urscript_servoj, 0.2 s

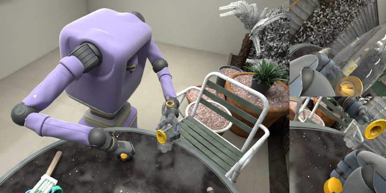R joints -35 63 28 121 83 -48 -33, 363 -410 738, 0 1 -100, 76 65 1, 21, tips 13 19 105, 26 55 106, 7 55 106. L joints 58 -15 -70 50 143 -14 -18, 504 -289 831, -35 -93 -7, -93 36 -1, 58, tips 17 -5 106, 26 -79 107, 7 -79 107. Torso joints 232. Camera 651 -874 1515, -30 72 -63, 92 40 2
servoj([-0.6185, 1.0925, 0.4839, 2.1037, 1.4423, -0.8438, -0.5845]) # right
rq_move(191) # right
set_thumb([0.013, 0.019, 0.105]) # right
set_index([0.026, 0.055, 0.106]) # right
set_middle([0.007, 0.055, 0.106]) # right
servoj([1.0036, -0.2557, -1.2242, 0.8761, 2.4928, -0.2457, -0.3196]) # left
rq_move(75) # left
set_thumb([0.017, -0.005, 0.106]) # left
set_index([0.026, -0.079, 0.107]) # left
set_middle([0.007, -0.079, 0.107]) # left
set_torso([0.232])

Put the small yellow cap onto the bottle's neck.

servoj([-0.6133, 1.1179, 0.5301, 2.1220, 1.4915, -0.8955, -0.5993]) # right
rq_move(236) # right
set_thumb([0.021, 0.051, 0.093]) # right
set_index([0.026, 0.033, 0.095]) # right
set_middle([0.007, 0.042, 0.101]) # right
rq_move(121) # left
set_thumb([0.019, -0.030, 0.104]) # left
set_index([0.026, -0.059, 0.105]) # left
set_middle([0.007, -0.069, 0.107]) # left
